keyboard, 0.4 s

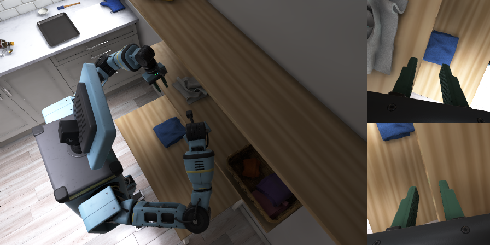R 54 965 490, 9 92 39, 83 -29 48, 32. L -123 979 778, 30 94 -14, -78 16 -61, 34. Base. Camera 2236, -1 87 50, 100 1 0

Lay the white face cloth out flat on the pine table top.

R> a28 f12 w69 k2 j3 L> d6 f11 w41 i1 e1 j2
